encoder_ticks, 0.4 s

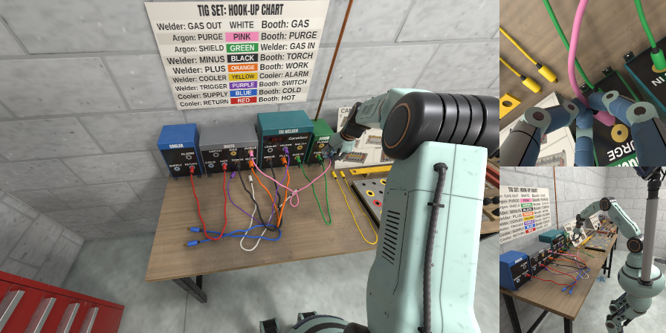R joints 24 36 80 12 43 -53, 590 -241 136, 27 -2 -96, 89 37 25, 2, tips 0 -5 147, 14 7 147, -3 4 148. Torso joints 283. Base. Head -8 46. Camera 52 199 685, 69 -10 -72, -14 -99 0
2322,2455,2954,2186,2542,1445,2,0,-5,147,14,7,147,-3,4,148,283,0,0,2048,1958,2572

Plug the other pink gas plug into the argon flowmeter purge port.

2323,2450,2965,2197,2519,1438,5,0,9,139,-3,-2,137,16,-9,134,283,0,0,2048,1959,2572
